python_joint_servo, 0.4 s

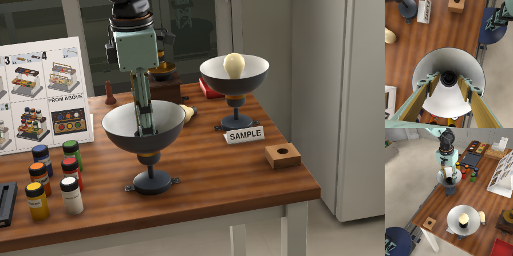R joints 41 36 106 0 39 -42, 591 -488 152, 0 0 -100, -1 100 0, 63. Torso joints 158. Camera 651 626 703, -13 -88 -45, -98 18 -7
arm.servo_j([0.716, 0.620, 1.845, 0.000, 0.676, -0.727])
arm.gripper.move(0.063)
torso.move(0.158)

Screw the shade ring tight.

arm.servo_j([0.716, 0.619, 1.846, 0.000, 0.675, -1.392])
